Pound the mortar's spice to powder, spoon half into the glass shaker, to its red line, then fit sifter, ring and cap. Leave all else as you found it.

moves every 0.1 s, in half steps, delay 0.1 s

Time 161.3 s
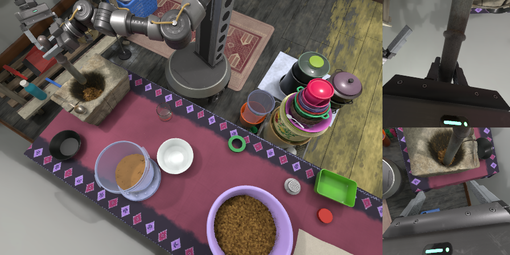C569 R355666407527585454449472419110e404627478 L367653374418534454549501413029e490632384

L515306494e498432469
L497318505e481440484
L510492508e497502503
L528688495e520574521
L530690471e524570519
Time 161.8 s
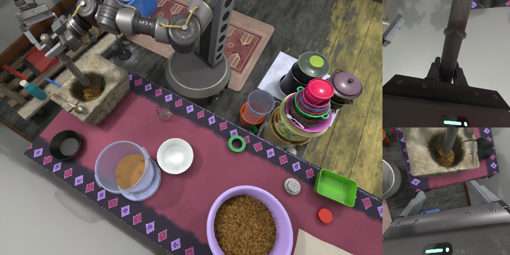C569 R355666407527585454449472418110e404626477 L373642371418534454549500413029e495628379

L503492456e493484496
L467318455e460410484
L457324464e449414495
L482482494e471490514
L527668530e510582528
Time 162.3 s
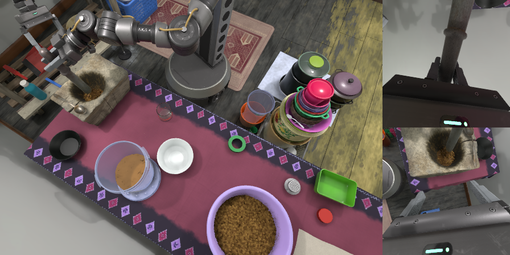C569 R355667405527585455449473418110e404626477 L370642361418535454549500413029e493625379

L553676544e528588519
L546476531e524506487
L524310504e501428467
L510322497
L515490508
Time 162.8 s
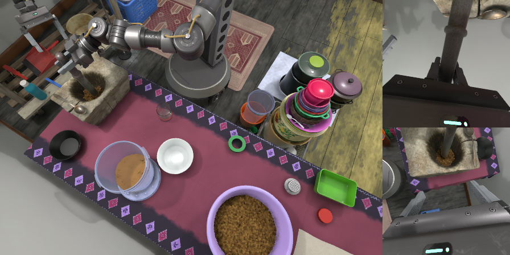C569 R355667405527585455449473418110e404626477 L375648365418534454549500413029e498630378

L522676519e513576525
L530704513e522584527
L533518483e522504490
L533332452e518426458
L527320439e512420460
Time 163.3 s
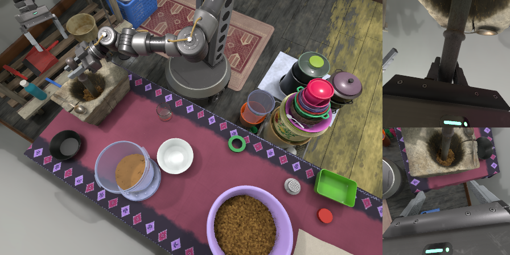C569 R355667405527585455449473418110e404626477 L379664367418535455549502413029e502637378

L521434461e506468484
L498622517e489556528
L480696557e467592556
L486564564e471542533
L505346526e482450486
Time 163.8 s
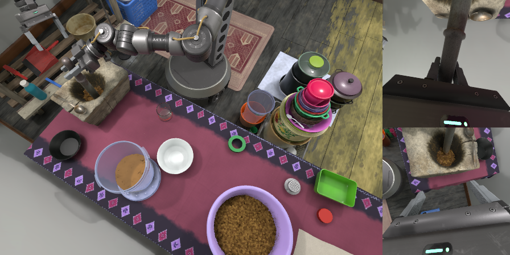C569 R355666405527585455449473418110e404627477 L380664363418535455549502413030e503636378

L519304501e490428472
L518382504e491460488
L509564518e497526513
L491696529e490574540
L501692533e492574539
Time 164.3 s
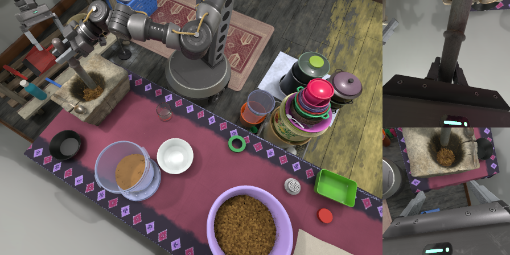C569 R356666406527585455449473418110e404626477 L382645367418534454549500413029e503630376

L527510516e512508497
L554344500e531452461
L561306490e532442456
L562370492e532466471
L534500497e523504492
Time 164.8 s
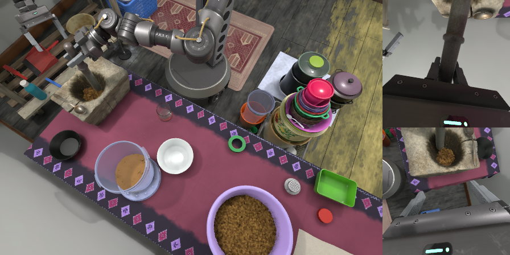C569 R355667405527585455449473418110e404626477 L387646369418535454549500413029e508632374

L482608503e491536521
L446690508e455562549
L447644510e443548550
L474466511e464490512
L504320514e476440481
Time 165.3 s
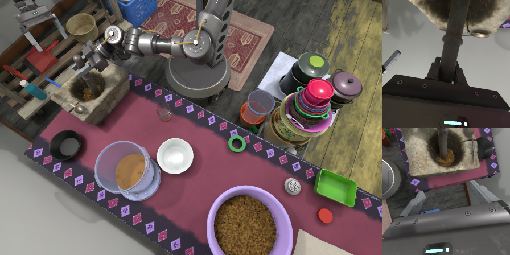C569 R355667405527585455449473418110e404626477 L383667369417533454549502413029e505640379

L509298510e478436479
L511380511
L497538511
L475656509e484548531
L473718507e472570551
